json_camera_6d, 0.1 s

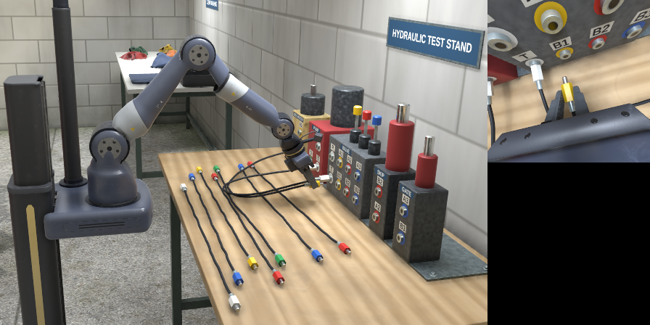R 220 66 1866, 47 79 38, 24 30 -92, 20. Base. Camera 694, 2 -95 -30
{"arm": {"position": [0.220, 0.066, 1.866], "rotation": [0.850, -0.525, 0.045, 0.237, 0.305, -0.922], "gripper": 0.020}, "base": [0.000, 0.000, 0.000]}

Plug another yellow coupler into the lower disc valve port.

{"arm": {"position": [0.226, 0.065, 1.869], "rotation": [0.849, -0.526, 0.044, 0.236, 0.304, -0.923], "gripper": 0.000}, "base": [0.000, 0.000, 0.000]}
